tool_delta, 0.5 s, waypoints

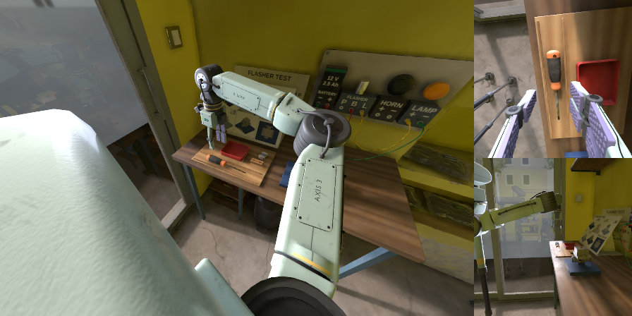R -84 406 522, 0 100 -1, 54 1 84, 50. Base. Camera 1352, 0 69 72, 100 0 0

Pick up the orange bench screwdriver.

R532510553499501488500 B500500500
